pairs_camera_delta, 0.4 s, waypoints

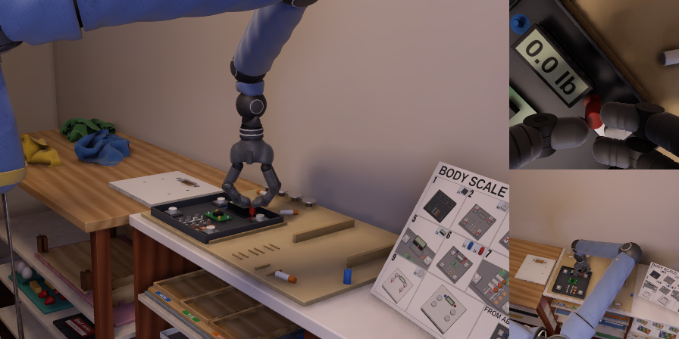R -6 92 1722, 1 96 27, 99 2 -12, 6, tips 0 -16 159, 15 14 161, -15 10 159. Base. Camera 588, 2 -97 -26

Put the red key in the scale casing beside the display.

position x=-1 y=+12 z=+5 rotation rx=+0.7 ry=+0.1 rz=-0.3 grip=+1 thumb thumb_x=+0 thumb_y=-1 thumb_z=+0 index index_x=+0 index_y=+1 index_z=+0 middle middle_x=+0 middle_y=+1 middle_z=+0 | base forward=+0 left=+0 turn_left=+0.0
